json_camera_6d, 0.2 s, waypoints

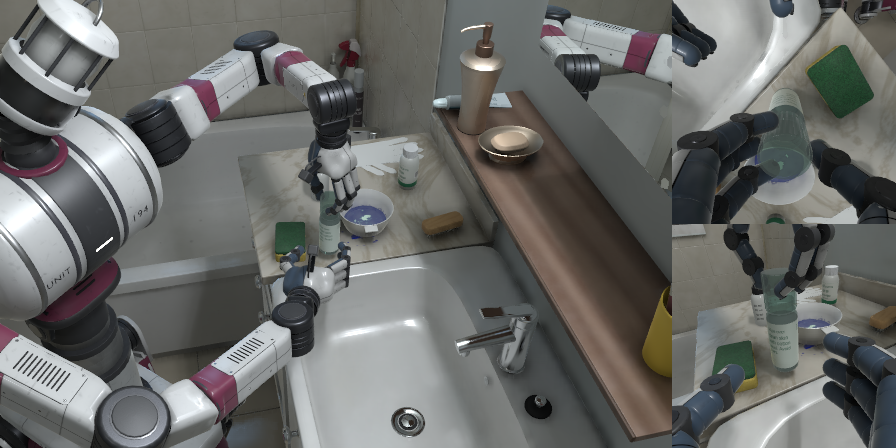R -31 61 1364, 17 -49 86, 98 13 -12, 65, tips 0 -42 145, 23 40 146, 0 40 146, -23 40 146. L -10 -49 1409, -1 73 68, -78 -43 45, 35, tips 0 28 144, 23 -13 146, 0 -25 146, -23 -9 146. Camera 1084, 1 -73 -68
{"right": {"position": [-0.031, 0.061, 1.364], "rotation": [0.055, -0.863, -0.502, 0.984, 0.133, -0.121], "gripper": 0.065, "thumb": [0.000, -0.042, 0.145], "index": [0.023, 0.040, 0.146], "middle": [0.000, 0.040, 0.146], "ring": [-0.023, 0.040, 0.146]}, "left": {"position": [-0.010, -0.049, 1.409], "rotation": [-0.620, 0.530, -0.579, -0.785, -0.428, 0.448], "gripper": 0.035, "thumb": [0.000, 0.028, 0.144], "index": [0.023, -0.013, 0.146], "middle": [0.000, -0.025, 0.146], "ring": [-0.023, -0.009, 0.146]}}

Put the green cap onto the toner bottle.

{"right": {"position": [-0.031, 0.061, 1.365], "rotation": [0.056, -0.863, -0.502, 0.984, 0.134, -0.121], "gripper": 0.065, "thumb": [0.000, -0.043, 0.145], "index": [0.023, 0.041, 0.146], "middle": [0.000, 0.041, 0.146], "ring": [-0.023, 0.041, 0.146]}, "left": {"position": [-0.010, -0.056, 1.396], "rotation": [-0.428, 0.613, -0.665, -0.904, -0.298, 0.307], "gripper": 0.020, "thumb": [0.000, 0.003, 0.135], "index": [0.023, -0.002, 0.142], "middle": [0.000, -0.008, 0.141], "ring": [-0.023, 0.003, 0.141]}}
